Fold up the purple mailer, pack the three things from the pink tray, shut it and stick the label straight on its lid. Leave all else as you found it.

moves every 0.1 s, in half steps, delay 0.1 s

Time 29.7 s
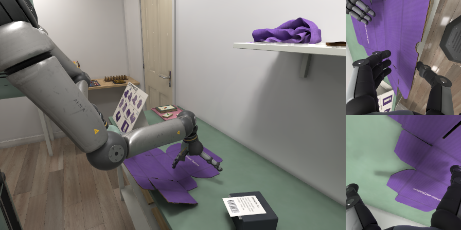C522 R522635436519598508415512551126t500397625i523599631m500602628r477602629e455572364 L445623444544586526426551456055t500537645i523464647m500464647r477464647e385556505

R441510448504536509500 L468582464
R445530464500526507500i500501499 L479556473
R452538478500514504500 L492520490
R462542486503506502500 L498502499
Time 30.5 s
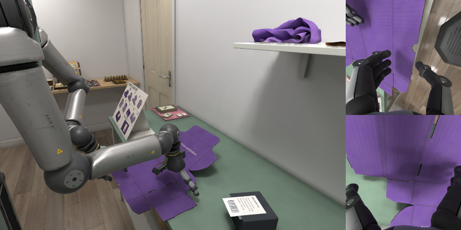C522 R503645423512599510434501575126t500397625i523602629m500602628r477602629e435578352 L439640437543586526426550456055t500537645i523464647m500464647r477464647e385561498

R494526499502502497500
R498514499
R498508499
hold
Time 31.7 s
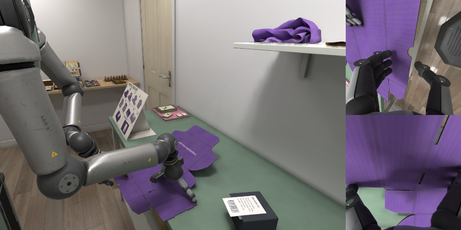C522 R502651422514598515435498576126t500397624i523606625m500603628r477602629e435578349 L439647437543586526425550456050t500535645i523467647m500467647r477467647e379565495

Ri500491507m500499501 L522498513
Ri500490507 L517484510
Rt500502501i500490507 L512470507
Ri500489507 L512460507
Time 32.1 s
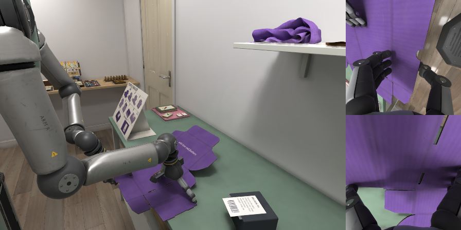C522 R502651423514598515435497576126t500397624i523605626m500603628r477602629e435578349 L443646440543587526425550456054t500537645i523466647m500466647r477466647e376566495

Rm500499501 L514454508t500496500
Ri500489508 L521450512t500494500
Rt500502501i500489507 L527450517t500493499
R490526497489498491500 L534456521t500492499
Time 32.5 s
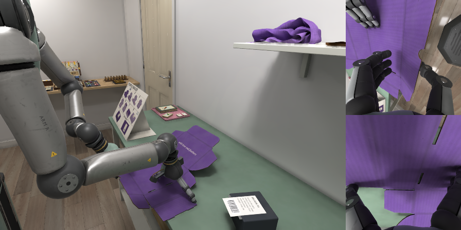C522 R502651423513598515435497576126t500397624i523604627m500602629r477602629e435579350 L446637441543586525425550456057t500540645i523466647m500466647r477466647e377563498

Ri500488508 L541462525t500491499
Rt500501501 L549472527t500491499
Ri500487508m500499500 L552484529t500490499
L551496531t500490499
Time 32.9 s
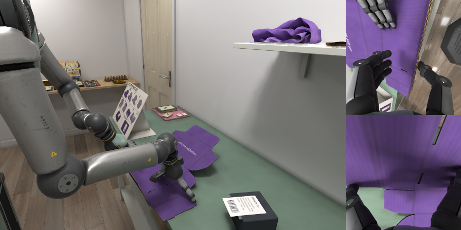C522 R501651423513598515435497576126t500398625i523604627m500602629r477602629e435579350 L453630445543587525425550456056t500539645i523466647m500466647r477466647e373565497

Ri500487508m500500499 L548506529
L541514525t500491498
Rt500502502m500502498 L532518520
Rm500503497 L526520516t500493499
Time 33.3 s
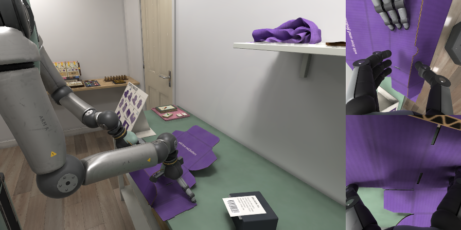C522 R501651423513598515435497576126t500397624i523603628m500600630r477602629e435579350 L463631451542587525425549456052t500535645i523466647m500466647r477466647e368570490

Rm500504497 L521518512
L517514510t500495500
Rm500504497 L512508507t500495500
Ri500488507m500501499 L500492500t500496500
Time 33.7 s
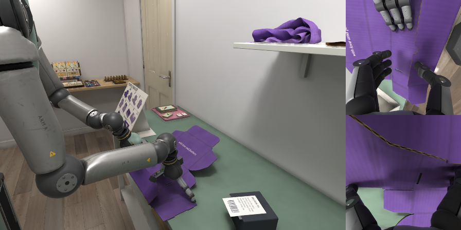C522 R501650423513598516436496576126t500397624i523602628m500602629r477602629e435578350 L466633453542588525424548456050t500534644i523466647m500466647r477466647e367571487

L486476492
L471466482t500497500
Rt500503503 L461460476500500500500t500498501
L461450476496500507500t500500501
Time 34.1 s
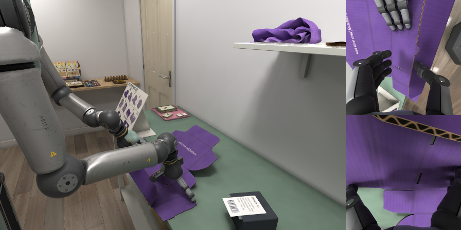C522 R501651423513598515436496576126t500397624i523602628m500602629r477602629e434579350 L462629451543587525425549456049t500532644i523466647m500466647r477466647e368569492

L469446479494500510500
Rt500504503 L482464487t500502500
Lt500503500
Lt500503500
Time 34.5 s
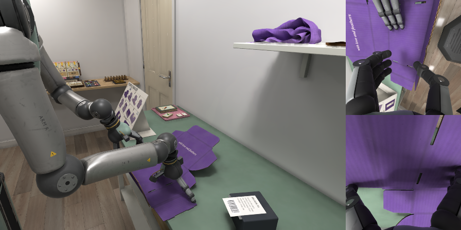C522 R501651423513598516436496576126t500397624i523602628m500602629r477602629e434579350 L455619447539590522423544454049t500532645i523466647m500466647r477466647e367568493

Rt500504503 L501500498499500502500
Lt500502500
Ri500489507
hold
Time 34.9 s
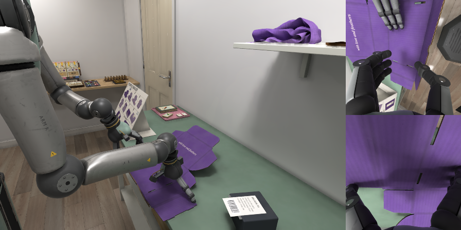C522 R501651423513598515436496576126t500397624i523602628m500602629r477602629e434579350 L455619447538590522423544454051t500535645i523466647m500466647r477466647e366569492

hold
Ri500488508 L502502501
Rt500504503
hold
L501500498
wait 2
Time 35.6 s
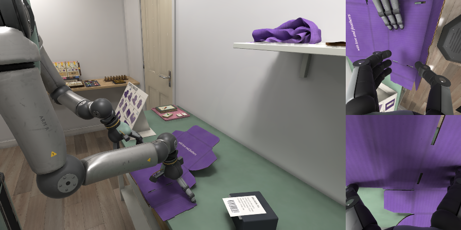C522 R501651423513598515436497577126t500398625i523603628m500602629r477602629e435579350 L455619447538590522423544454052t500535645i523466647m500466647r477466647e367569492

Ri500487509
Re546490467
Re562486460
Re568482462
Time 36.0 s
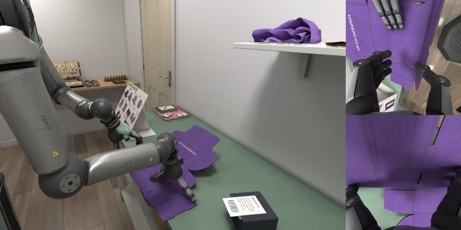C522 R501651423513598515436497576126t500398625i523603628m500602629r477602629e436578349 L455619447538590522423544454052t500535645i523466647m500466647r477466647e367569492

Ri500486509e571480464
Re572476466
Re571474471
Ri500486509e570470477
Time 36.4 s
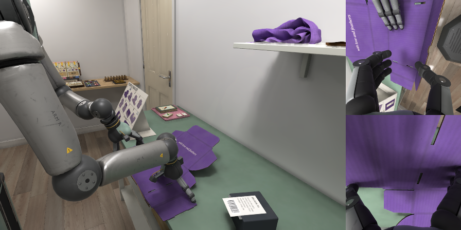C522 R501650423513598515436497576126t500398625i523603628m500602629r477602629e447576345 L455619446538590522423544454052t500535645i523466647m500466647r477466647e367569492

R494528494e568470480
Ri500486509e567468487
Rt500503504e563466492
Re560464497
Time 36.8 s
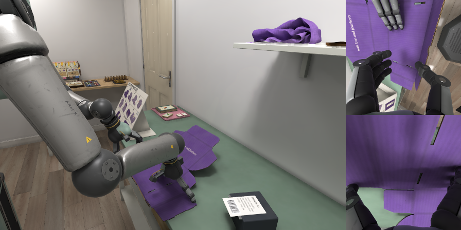C522 R501650423513598515436497576126t500397625i523603628m500602629r477602629e459570341 L455619446538590522423544454052t500535645i523466647m500466647r477466647e367569492

R494526491t500504504i500491506m500497502r500498502e551468501 L502500504502506501500t500503500i500498500m500498500r500498500
R496514491491498492500t500507506i500492505m500493504r500493504e531480500 L506500513508528510500t500506500i500495500m500495500r500495500
R497500489494498494500t500510509i500489507m500490506r500490506 L507502523514552515500t500509500i500491500m500491500r500491500
R497486489496496495500t500513511i500486509m500489507r500489507 L505502526516560517500t500511500i500489500m500489500r500489500
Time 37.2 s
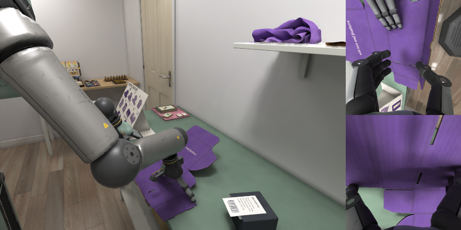C522 R501650423512598515436496576126t500397625i523602629m500598631r477600631e470564340 L456619448537591521417542463056t500537645i523464647m500464647r477464647e364570490

R497474489499494497500t500514511i500487509m500489508r500489507 L505500526516562517500t500512500i500489500m500489500r500489500
R500462488501492498500t500514510i500488508m500489507r500489507 L508502526517562518500t500512500i500489500m500489500r500489500
R501456482503486499500t500513508i500490506m500489507r500490506e519480476 L509506527517562518500t500508500i500493500m500493500r500493500
R498456476504480500500t500512508i500490506m500489507r500490507e522476467 L514508527517564515500
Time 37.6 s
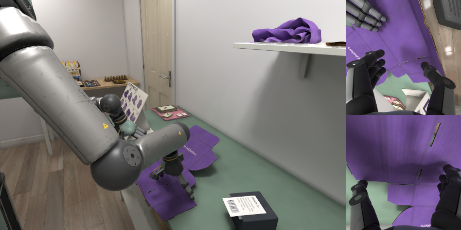C522 R501643421511598516432496573126t500412638i523586639m500584641r477584640e471563337 L459620454532594515406530516084t500551645i523449647m500449647r477449647e354576475

R499454471506478501500t500511506i500490506m500489505r500490506 L517516526517564515500
R501456475509476501500t500511504i500489505m500488503r500489504 L522522525518562513500
R505460480512474500500t500510502i500489503m500488501r500489502 L525526524515562509500
R512468488514474499500i500490501m500490500r500489500 L526532523515558507500
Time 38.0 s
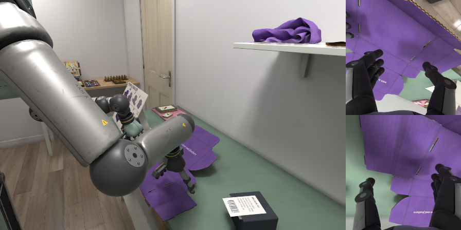C522 R502634415508597524420492560126t500426644i523574646m500569647r477572647e474557328 L463624460528595512422515561089t500554645i523447647m500447647r477447647e357579464

R515474498516474500500t500502500i500490500m500491500r500490500 L524538519513548506500
R519480504519476500500t500502500i500490500m500491500r500490500 L518544516510534503500
R523484509522476499500t500505500i500490500m500496500r500490500 L511552509503524502500
R522486511524474498500t500509500i500495500m500496500r500496500 L504556505502512501500
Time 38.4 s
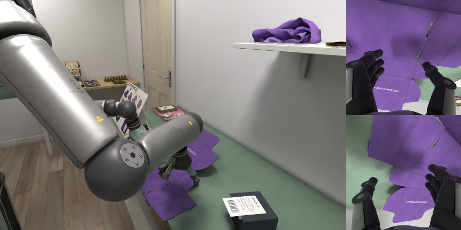C522 R505629415503593536411486544111t500430645i523562647m500559647r477560647e476553320 L468632463528595511444507583089t500554645i523447647m500447647r477447647e362579466

R524486510524474498500t500511500i500495500m500496500r500496500 L500554500
R524486510524476498500t500511500i500496500 L498546499501500498500
R524494515526476499500t500505501i500495500m500497500r500496500 L499536502
R522528525531480503500t500514501i500489500m500490500r500490500 L499524502499500497500
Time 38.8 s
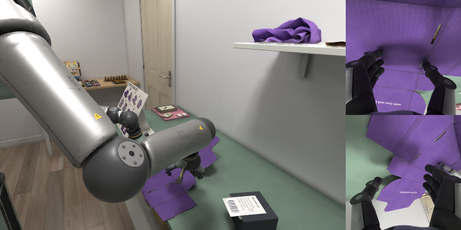C522 R511625418494584554404481520094t500442645i523554646m500554647r477553647e477551317 L469644464528595510449506586089t500554645i523447646m500447647r477447647e364578471

R519560535538484507500t500500499i500499500m500499500r500500499 L497524501
R511562539535490512500t500501499m500502500r500503500 L496526502
R498548541529496513500i500505500
R482536541525498513500 Li500498501
